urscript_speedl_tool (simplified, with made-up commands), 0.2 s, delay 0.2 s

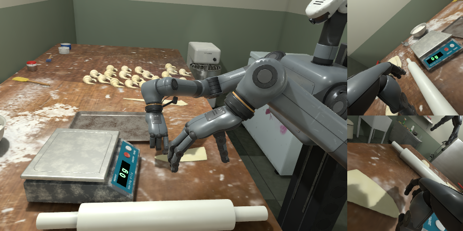R -12 542 820, 0 100 1, 22 1 -97, 31, tips 17 14 109, 27 79 111, 6 44 75, -13 40 66. L 83 339 487, 0 100 0, 99 0 11, 96, tips 17 13 122, 29 -106 123, 6 -107 125, -18 -107 121. Camera 590, 3 44 90, 100 -7 0

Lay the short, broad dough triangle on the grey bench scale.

right: speedl(in_tool([0.000, -0.014, 0.045, 0.00, 0.00, 0.00]), a=5)
right: rq_move(171)
right: set_thumb([0.000, 0.000, 0.000])
right: set_index([0.000, 0.000, 0.000])
right: set_middle([0.000, 0.000, 0.000])
right: set_ring([0.000, 0.000, 0.000])
left: speedl(in_tool([0.000, 0.000, 0.000, 0.00, 0.00, 0.00]), a=5)
left: rq_move(0)
left: set_thumb([0.000, 0.000, 0.000])
left: set_index([0.000, 0.000, 0.000])
left: set_middle([0.000, 0.000, 0.000])
left: set_ring([0.000, 0.000, 0.000])
